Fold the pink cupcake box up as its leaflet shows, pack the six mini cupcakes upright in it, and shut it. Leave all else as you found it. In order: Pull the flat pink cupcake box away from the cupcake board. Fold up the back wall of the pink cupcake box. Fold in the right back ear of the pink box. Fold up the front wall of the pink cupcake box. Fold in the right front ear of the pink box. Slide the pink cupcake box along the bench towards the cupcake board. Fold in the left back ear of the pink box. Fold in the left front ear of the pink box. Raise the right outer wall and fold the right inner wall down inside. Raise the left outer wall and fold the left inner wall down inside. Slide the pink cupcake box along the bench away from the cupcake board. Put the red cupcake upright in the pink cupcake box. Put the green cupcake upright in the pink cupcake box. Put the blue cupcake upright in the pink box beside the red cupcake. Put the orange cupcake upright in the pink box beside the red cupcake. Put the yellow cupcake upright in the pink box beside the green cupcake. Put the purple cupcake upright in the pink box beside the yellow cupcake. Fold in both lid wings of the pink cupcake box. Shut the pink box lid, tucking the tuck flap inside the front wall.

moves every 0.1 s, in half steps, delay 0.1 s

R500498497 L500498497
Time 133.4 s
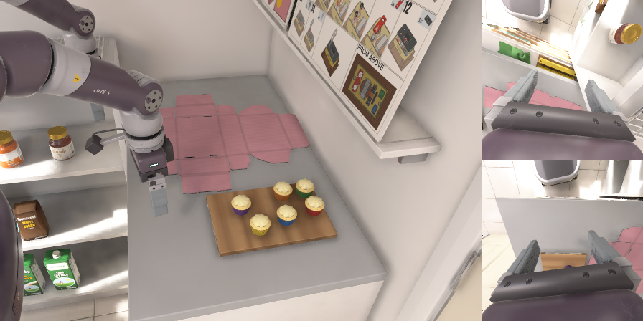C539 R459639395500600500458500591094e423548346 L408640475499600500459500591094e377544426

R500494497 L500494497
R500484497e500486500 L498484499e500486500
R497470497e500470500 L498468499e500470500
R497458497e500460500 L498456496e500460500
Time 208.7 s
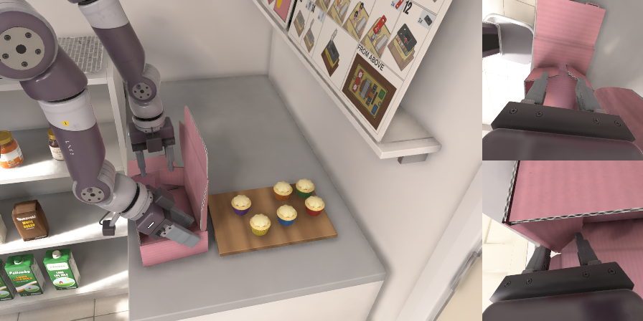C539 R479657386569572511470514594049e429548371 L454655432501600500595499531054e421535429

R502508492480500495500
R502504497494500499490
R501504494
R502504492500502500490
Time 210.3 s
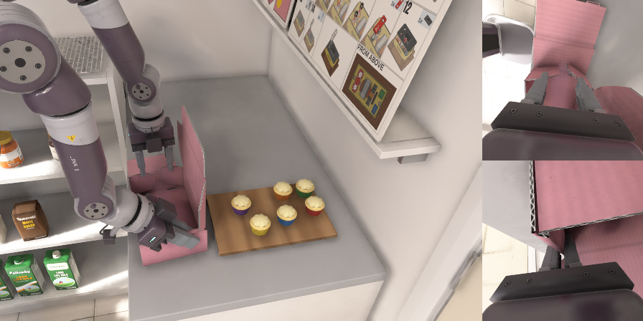C539 R480659383566572522469500595013e432549365 L454655432501600501595499531055e421535429

hold
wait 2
R500526496500502500506
R500542496
R501552494494500499506
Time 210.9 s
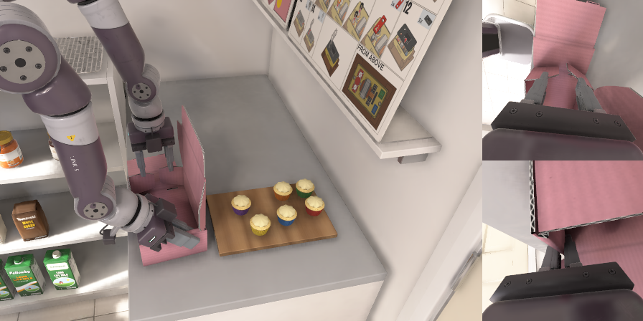C539 R480659383567572521470500595014e432550365 L454655432502600501595498531055e422535429

R503546490488502500506
R505534487488504498500
R506532485487504495500
R506532485486504492500
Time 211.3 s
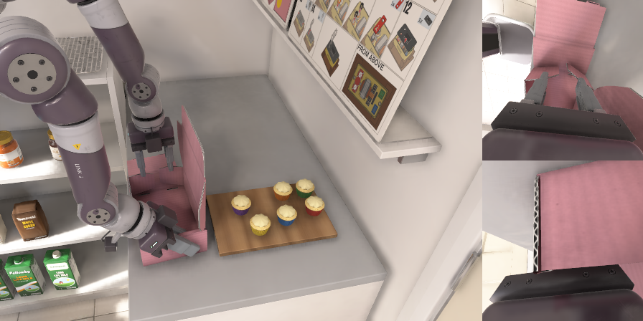C539 R480664383566573518468506595015e434554367 L454655433502600500595498531055e422535429

R504502500504500500500 L504502497500500500500
R504500500509502500506
R506500501504500497506 L504502497
R501500498
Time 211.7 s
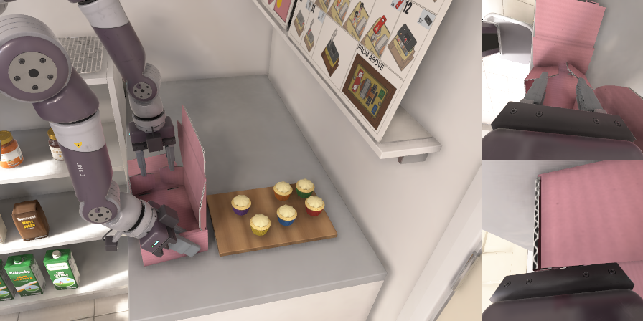C539 R480664383565574518468505595015e433553366 L455655432501600500595499531056e421535429

hold
R501500498503500495490 L497488501500492500500
R503500502510502494500 L497460501500476500500
R504500500509504491500 L491450504499466497494
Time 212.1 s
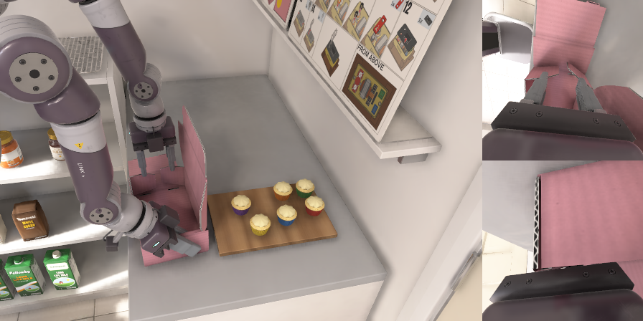C539 R480664383564574519468504595014e434553366 L455654432501600500594499533056e421534429

L477464512500464496500
L470478520499464493489
L469484522499464493500
L469486522499464493493
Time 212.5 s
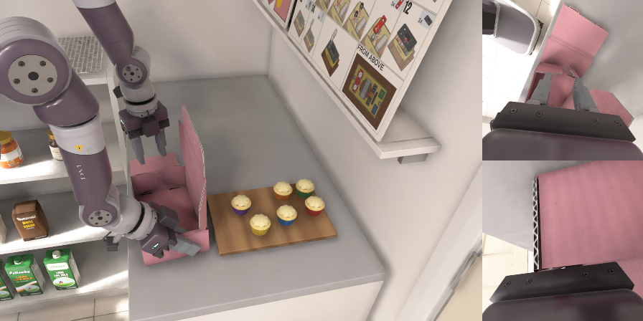C539 R481664383566573520469501595013e434554366 L451646435505600501582495556043e414527430

L469484522499464493500
L469484519499466493494
L469486519499466490500
L472492517499466490495
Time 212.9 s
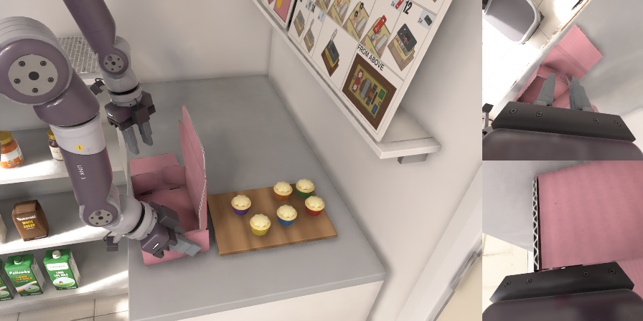C539 R481664383565573520469501595013e434554366 L444642440511599502564491576030e408522433

L476500510498466487500
L480504503497466485495
L481506501498468483500
L481508501496470482496
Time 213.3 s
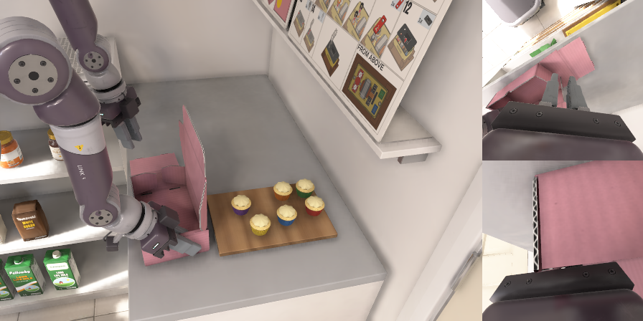C539 R481664383565573520469501595013e434553366 L439642442520598504541488591020e404519434

L481510501496468482500
L482510499494468483495
L484508500494470483500
L484506500493470480497
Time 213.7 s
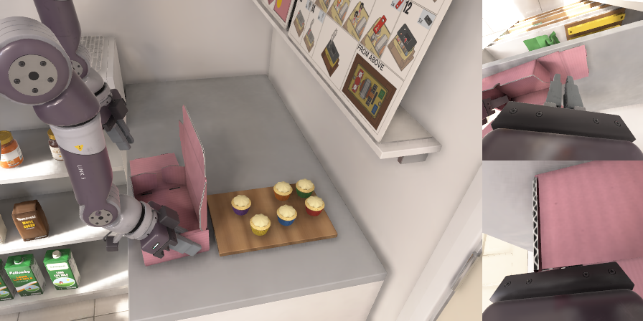C539 R481664383565573520469501595013e434554366 L435644442532595507516487598011e404521434

L482506499493470480500
L482508499492470482500
L482510499490472481500
L486514501486476480493
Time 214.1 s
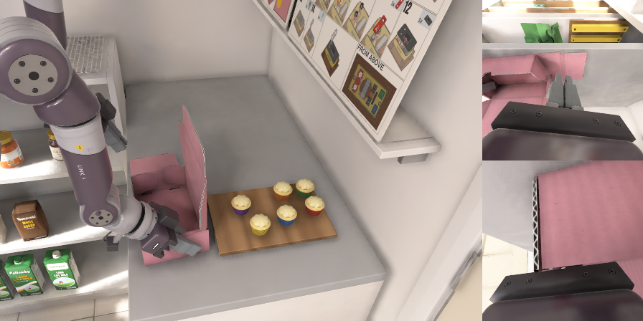C539 R481664383565573520469501595013e434554366 L432646442543590511492492599007e406524435

L488518500479482481500
R501504498507502495500 L493524501474488481500
R500504496514504496500 L498528499470492481500
R499504493517506498500 L499528497467496481500
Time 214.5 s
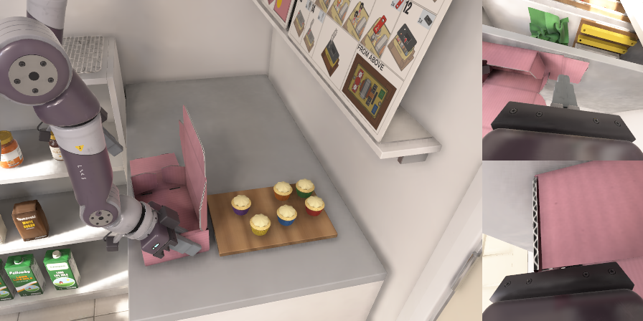C539 R481664383565573521469500595013e434553365 L430650442554584505477510597000e410533443

R498504492519508499500 L498528499469498482500
R496504491519508499500 L500528500469498482500
R496504491519506499500 L500528500469498482500
R496506491519506499500 L497528501469498482500
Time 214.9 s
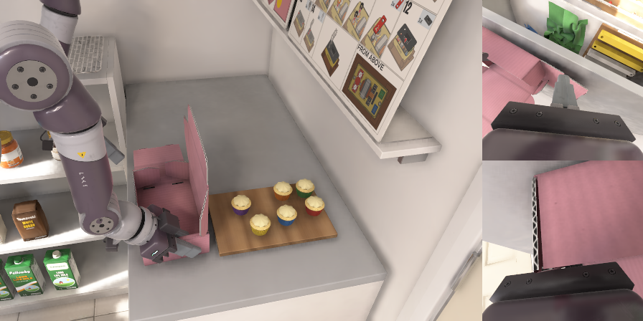C539 R481664382564572526474488596013e435554362 L430656441565575487477536590000e409547462

R494506490517506498500 L497528501469498482500
R494506490514506499500 L512526502470498481500
L536524502474494481500
L537518500480494486500
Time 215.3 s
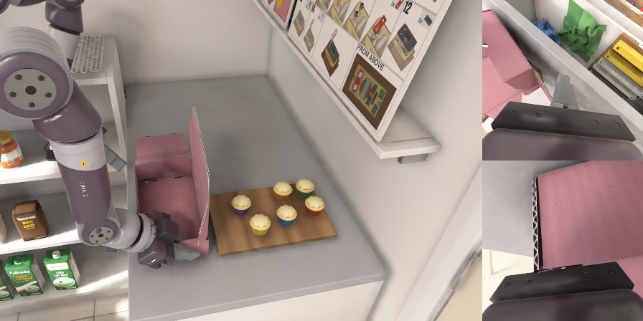C539 R480664380563571531479477595013e437554358 L431662442575560472482559578000e404563477

L519508499
hold
hold
hold
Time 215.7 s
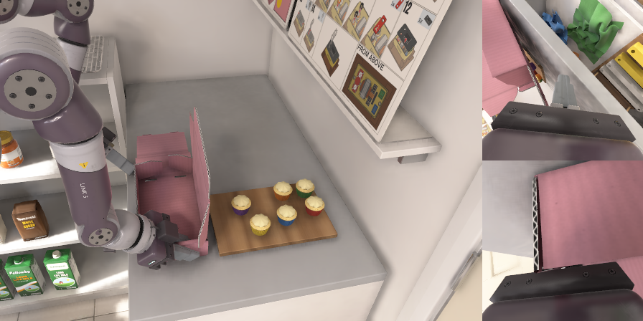C539 R480664380563571531479477595013e437554358 L436665442579553469483567572000e405569478

L501498498
L499494497502500501500
L491478500513504505500
L486460501525508509500
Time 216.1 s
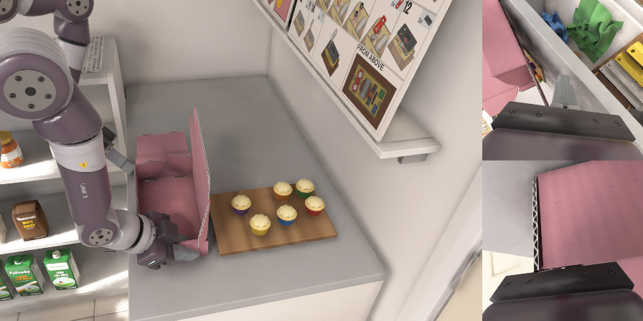C539 R480664380563571531479477595013e437554358 L436664442579553469483567573000e406568477

L488456498530508512500
L492462491533506511500
L496468486534504510500
L500470484535500508500
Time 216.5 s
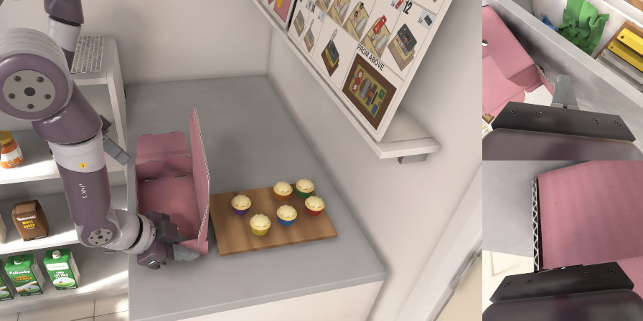C539 R480664380563571531479477595013e437554358 L434656442573565478483549586000e407553469

L501472482533500507500
L503472483533500507500
L504472484535500508500
L512472486533500507500e498452398
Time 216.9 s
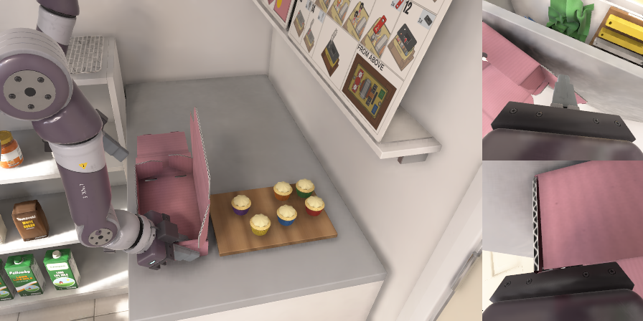C539 R480664380563571531479476595013e437554358 L434650439569573495481525595000e412542450

L538478494525500505500e493460418
L566486501516500504500e500470447
L586494507510500503500e508484473
L593502506e515500486
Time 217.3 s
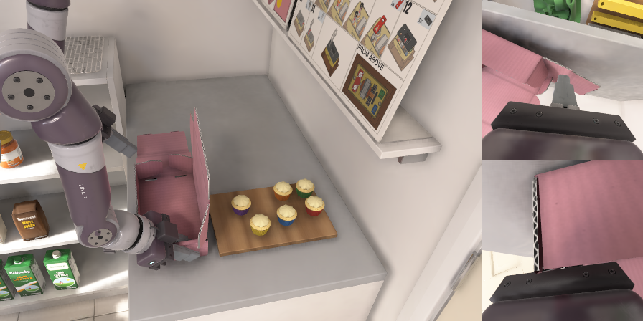C539 R480664380564571531479476595013e437554358 L442646438565575509481505598000e412533434

L582510484e523512476
L561516456e526520457
L536514449498500499500e521518454
L511508460e510512466
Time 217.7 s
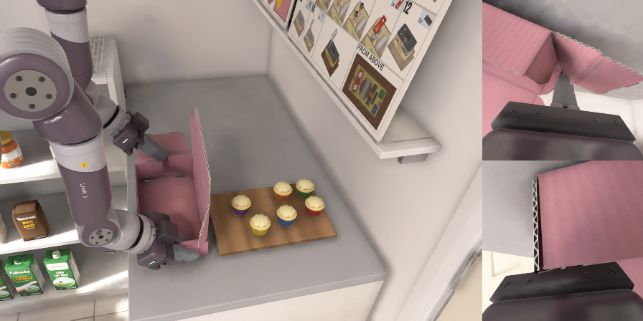C539 R480664380563571531480477595013e437554358 L460649435564576511481503598000e416535427

L481492505e493494508
L451478546500500500500e475480544
L425480543
L407490519
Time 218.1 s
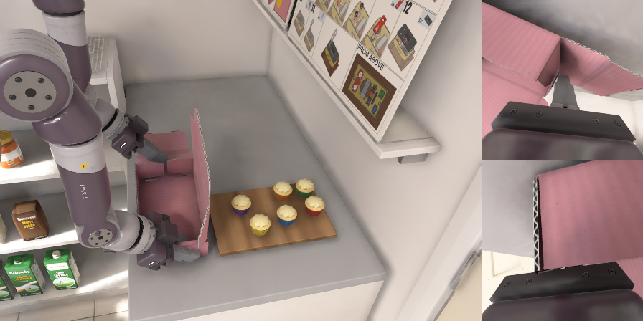C539 R480664380563571532479476595013e437554358 L457647434565575510481503598000e415534428

L404498503497500498500
L414506502490500497500
L442516509480500495500
R498504499501500494500 L472524514471500495500
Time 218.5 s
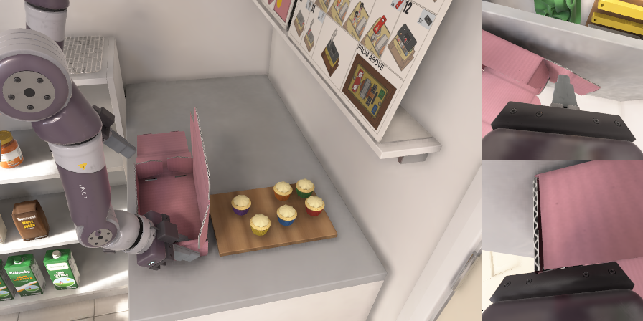C539 R480664380563571532479476595013e437554358 L438646437566575507481507598000e411535435

L488526514467500493500
L495526513465500492500
L495526513465500492500
L498526512466500490500
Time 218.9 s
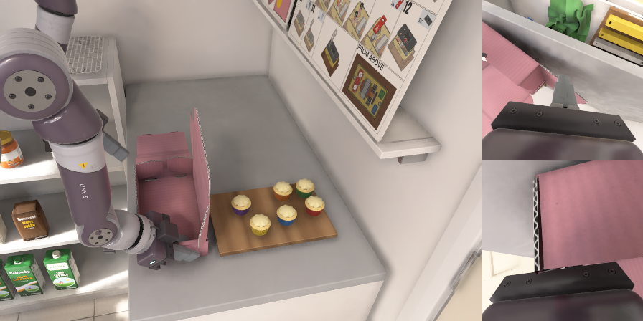C539 R480664380563571531479477595013e437554358 L434652440569571490481531593000e409544455

L502528513466498490500
L508532509466498490500
L518538505468498487500
L524540502471496486500
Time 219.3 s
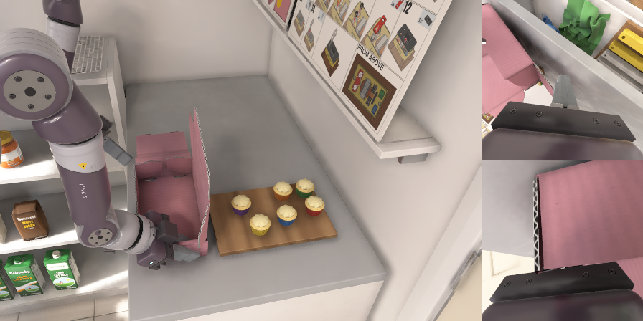C539 R480664380563571531479477595013e437554358 L435658443574561474483555582000e405556471

L516524500482496492500
L505506498
hold
hold
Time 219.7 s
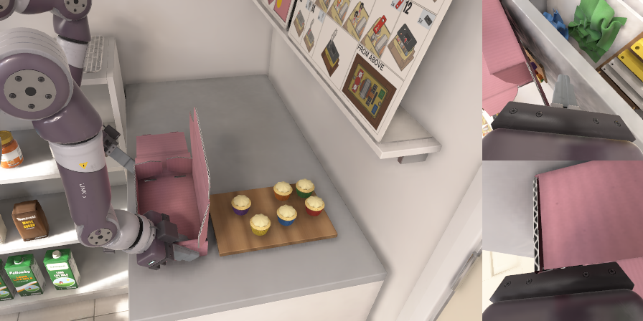C539 R480664380563571531479477595013e437554358 L438664443579552467485567572000e405567476

hold
hold
L501498498
L502498497
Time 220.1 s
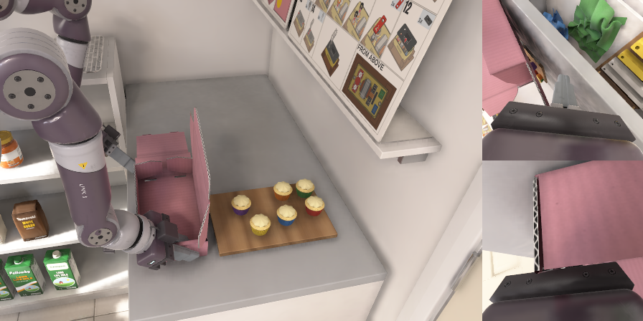C539 R480664380563571531479477595013e437554358 L438664443579552467485567573000e405567476

hold
hold
L498498499
hold
L516498500
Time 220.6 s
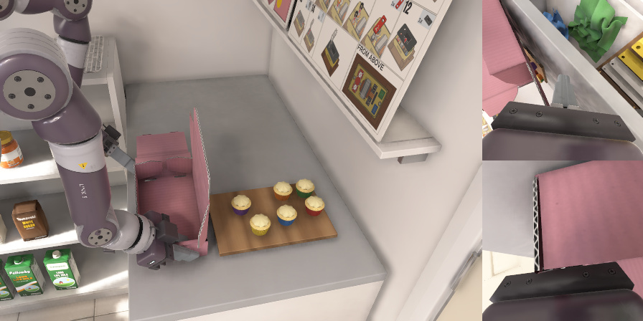C539 R480664380563571531479477595013e437554358 L439664443579552468485567573000e406567476

L548498504
R500504500497500494500 L552496506497502498500
R501502503487500490500 L528488504486502497500
R500502504477500487500 L504482500479500497500
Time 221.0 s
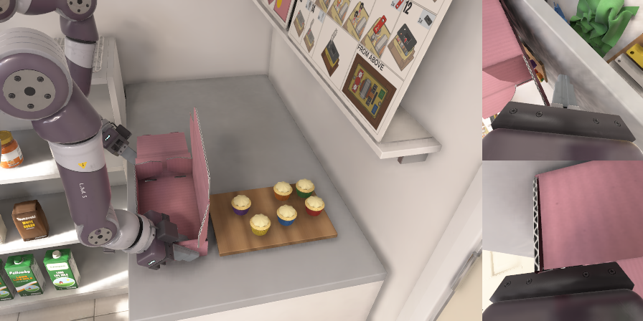C539 R480664380563571530479478595013e437554359 L446664444579552466486568572000e410566472

R499502506475500488500 L503480495474500497500
R500504504478500490500 L507486492479502497500
L503492495
L500496496
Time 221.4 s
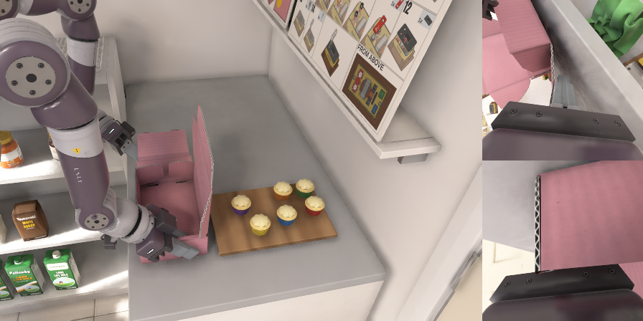C539 R480664381566573519478494597014e434554365 L448661444579544458488579560000e408567475

R499502497
hold
R498502499491500492500 L500494496498502499500
R499502502482500492500 L504490497493502501500
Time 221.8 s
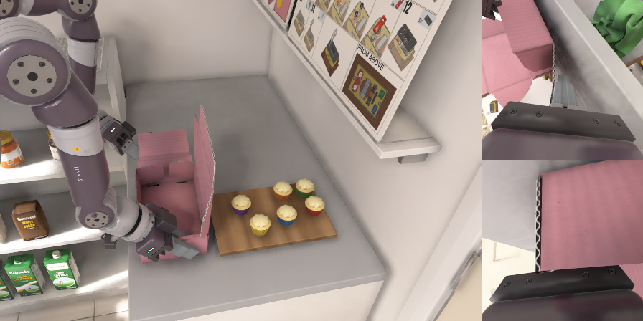C539 R480664381566572519478495597014e433554365 L448661444579544457488580559000e408567475

R498500503480500491500 L504490497493502501500
R497500501486500492492
R498500499491500492492
R499500497492500493492
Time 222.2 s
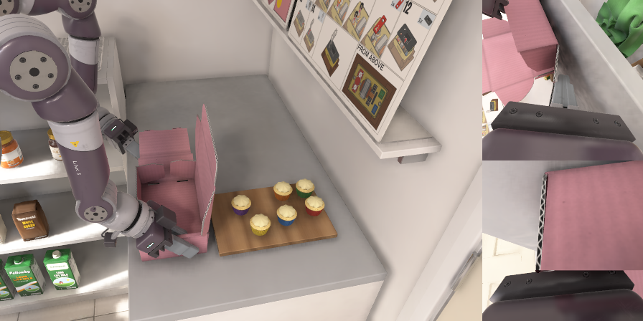C539 R480664382567573514478502597016e432554368 L448660444578542454489582556000e408566476

hold
hold
hold
L509496492496504500500
L516496488493506501500
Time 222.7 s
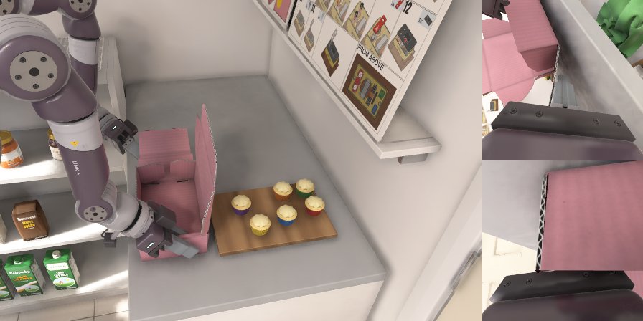C539 R480664382567572514478502597016e432554368 L448660444579542454489582556000e408566476

L513498489
L505498491499502502500
hold
L501496494500500500500
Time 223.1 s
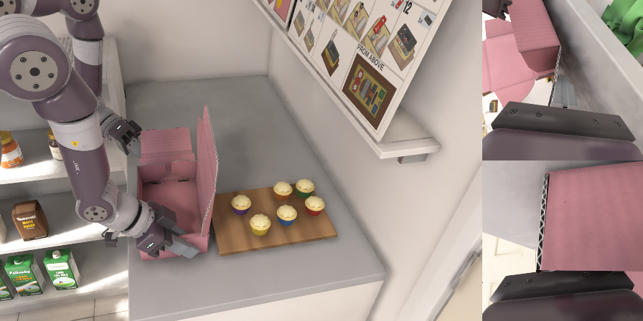C539 R480664382568572513478502598017e432554368 L450660443577541450490584554000e409567475

L498498495503498499500
R497502496502498497500 L489510499514494499500
R498504495510500499500 L477520503525490500500
R499504493508500498500 L468524505531492502500
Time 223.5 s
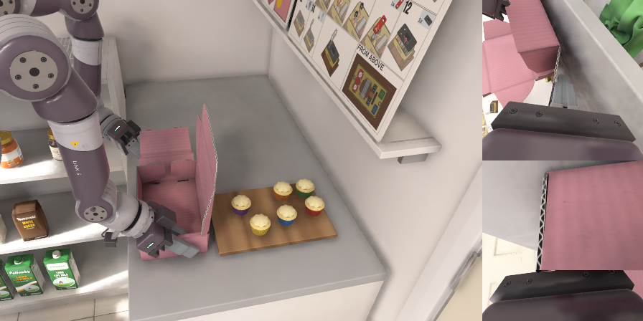C539 R480664382567572515478500597016e432554367 L450660443578542453490581557000e409567475

R501504494502500497493 L461520503532496504500
R500504496496500495493 L450512499526500508500
R500504496492500493493 L441498494517504510500
L451476493514514515500
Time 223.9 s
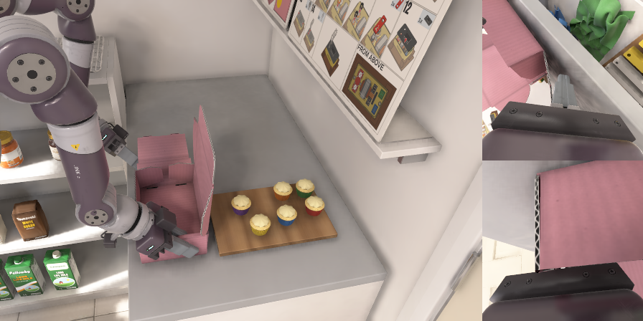C539 R480664382567573517478497597014e433553366 L441665444578553466486567573000e407566475

R500504496 L470456492515522518510
L491458492517526514506
R500504496 L504472493519530506497
L507484495520534502500
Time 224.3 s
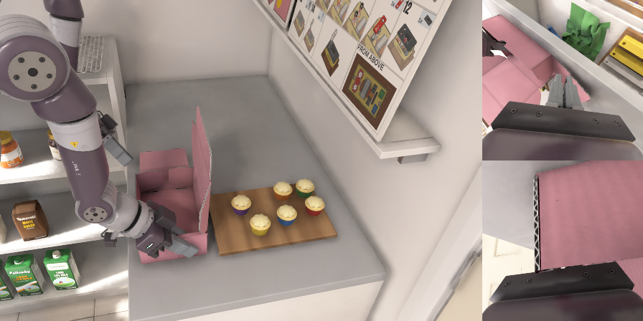C539 R480664382567573515478501598013e433554367 L434658443567565464490556582002e403552473

L509488496521534500500
L511488497520532497500
L512488495520532497504
L512490495520532497500
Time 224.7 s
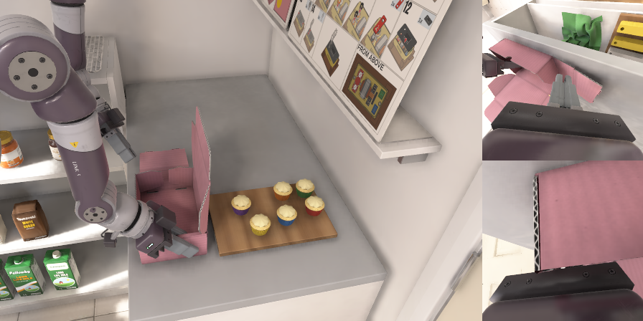C539 R480664382567573515478501598013e432554367 L436656443557571458512543589004e404545468

L512490495517532498500
L511490497517532498500
L511490497520532497503
L511490497520532497500
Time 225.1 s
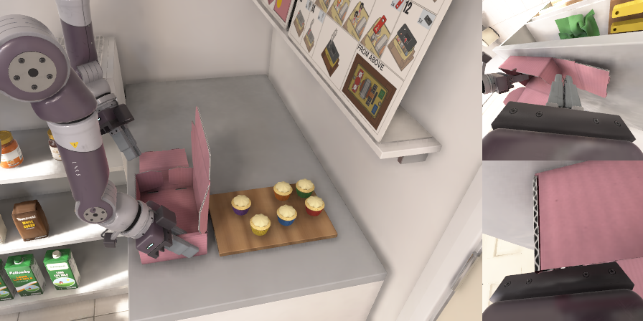C539 R480664382567573515478501598013e432554367 L439654443548576456535530589007e406540464

L511492497518532496500
L514494496518532496500
L517496498516534495505
L519498499514534496500
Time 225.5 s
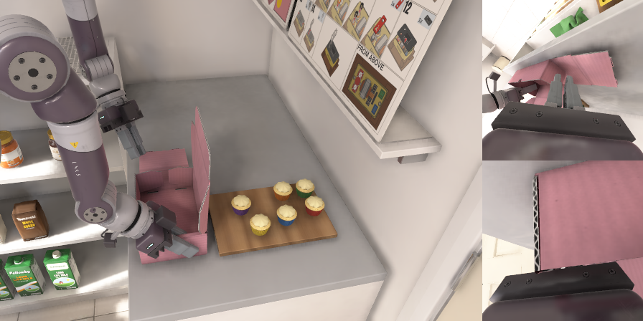C539 R480664382567572515478501598013e432554367 L442652442539581456556517581010e408537460

L522502498513534498500
L523506497511536497500
L526510499509536496505
L528510500506536497500
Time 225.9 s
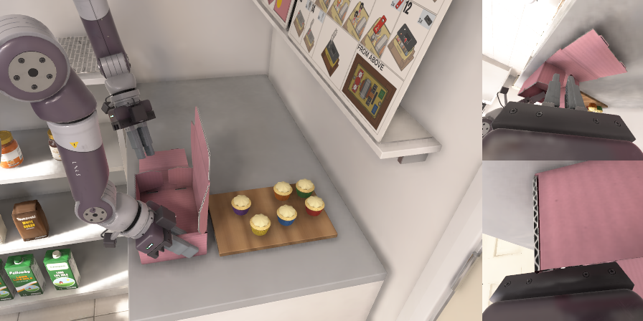C539 R480664382567573515478501598013e432554367 L446653443529584455576508564015e412538458

L526510499506536497500
L526510499508536498500
L528510500509536496504
L527510501507536495500
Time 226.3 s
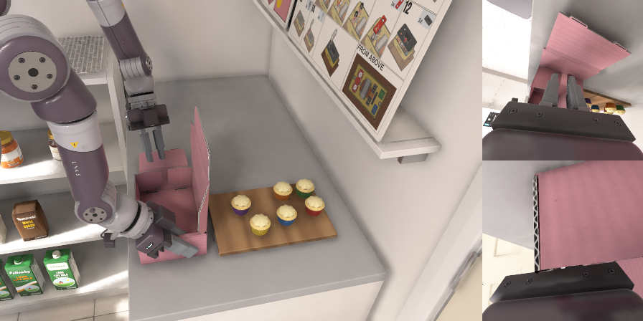C539 R479664382567573515478501598013e432553367 L452656443518586453591504541020e417542456

L525510500506532497500
L516506500504520497500
L505500498
hold
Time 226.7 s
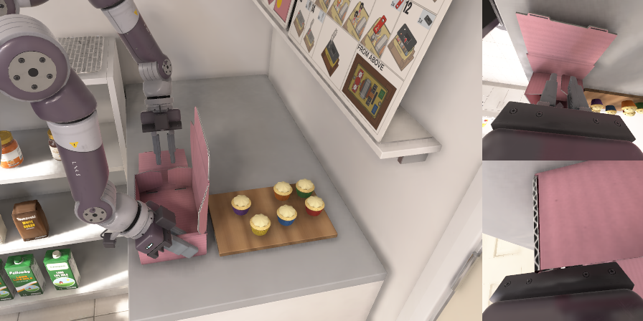C539 R479664382567573515478501598013e432553367 L457658444509588453598500519024e421547455

hold
hold
hold
L499514477
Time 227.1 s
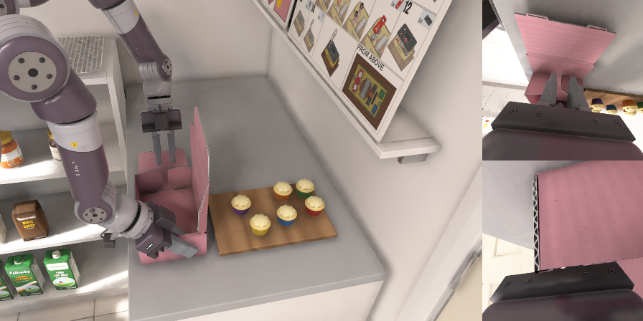C539 R479664382567573515478501598013e432554367 L457658444509588453598500519024e421547455

L499528456500498500500
L502524448
L505512450502498501508
L509506452
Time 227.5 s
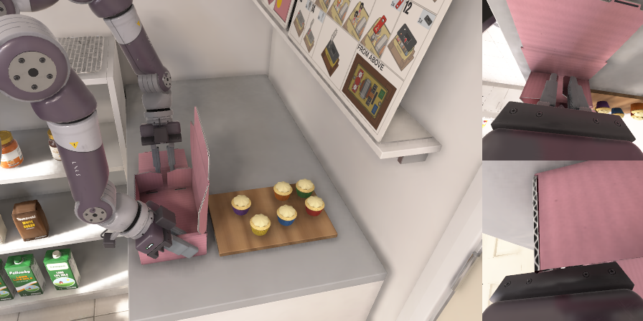C539 R479664382567573515478501598013e432553367 L458663435509588453598500520024e423549451

L509502452501500498524
L509500452
L508500454498500499516
L507500458
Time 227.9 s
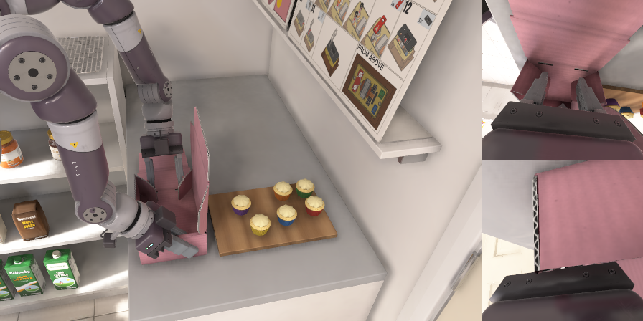C539 R479664382567573515478501598013e432554367 L460664425510588454598500520069e426549444

L505498466500500500508
L504498477
hold
L500500496
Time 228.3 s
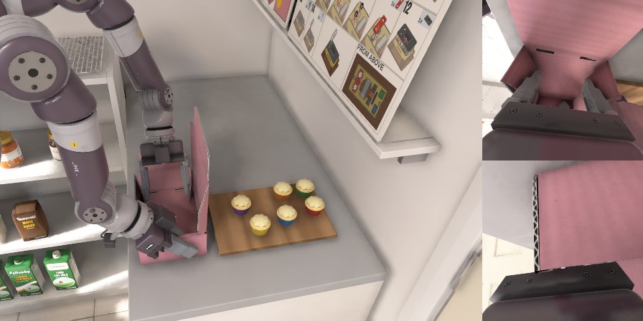C539 R479664382567573515478501598013e432554367 L461664419510588454598500520080e427549439

hold
hold
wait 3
L497498501
hold
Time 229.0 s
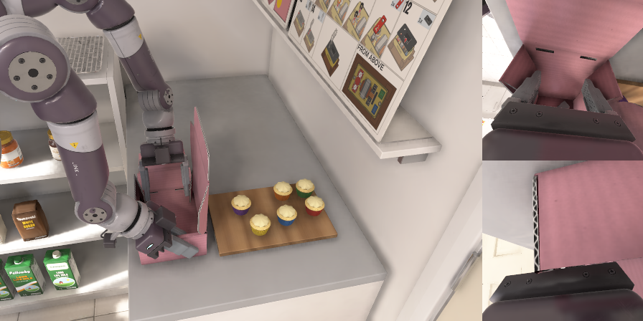C539 R480664382567573515478501598013e432554367 L461664419510588454598500520080e427549439

hold
hold
L500500500500500500512
hold
hold
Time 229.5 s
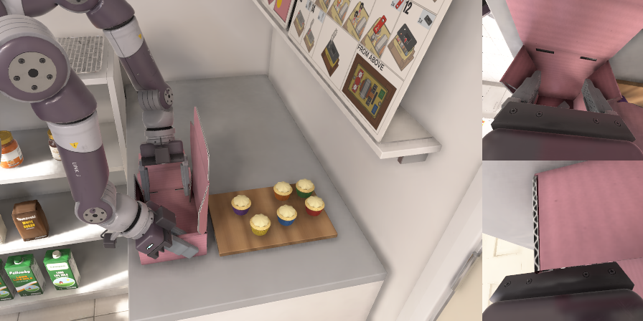C539 R480664382567573515478501598013e432554367 L461664419510588454598500520091e427549439

L500498500500500500490
L499498502500500500490
L497498505500500500490
L494498519500500500490
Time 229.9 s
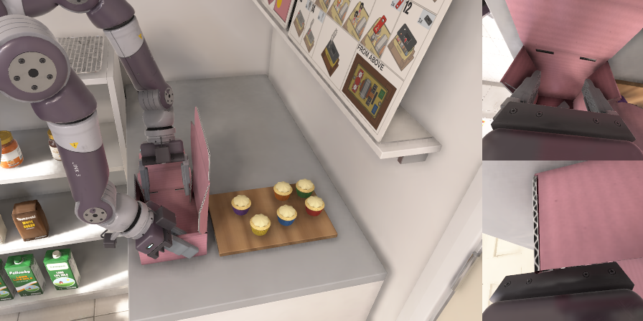C539 R480664382567573515478501598013e432554367 L461664420510588454598500520077e427549440

L490498534500500500490
L490496542500500500460
L490494547500500500460
L489492549500500500490
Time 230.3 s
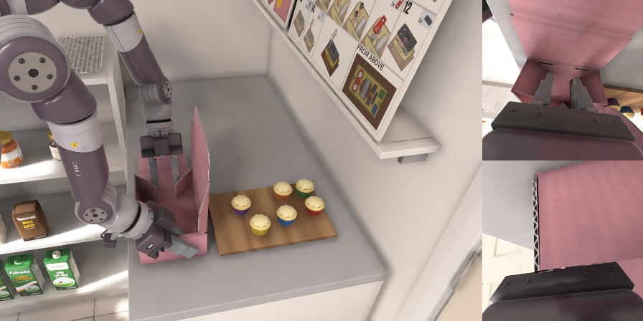C539 R480664382567573515478501598013e432554367 L459663427510588454598500520027e426549444

L489490549500500500493
L488482553
L486474554502498501491
L479476534499486502500
